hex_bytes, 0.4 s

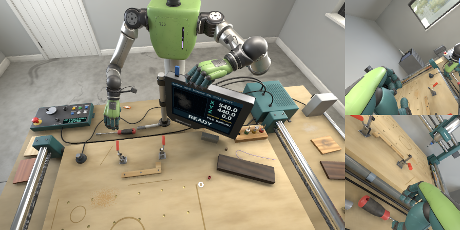R -306 783 553, -13 99 -7, 2 -7 -100, 50, tips 15 15 124, 21 79 126, 4 80 125, -12 80 122, -28 82 109. L 72 430 452, -45 88 -16, 84 47 27, 12, tips 17 -27 106, 17 -67 108, 6 -43 74, -10 -40 66, -21 -39 59. Camera 884, -1 79 61, 100 1 0

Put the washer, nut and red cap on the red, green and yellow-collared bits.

82381781E80D7E47D97B38008008008008008008008008008008008008008008008267C48128147ED80CDEA800800800800800800800800800800800800800800800
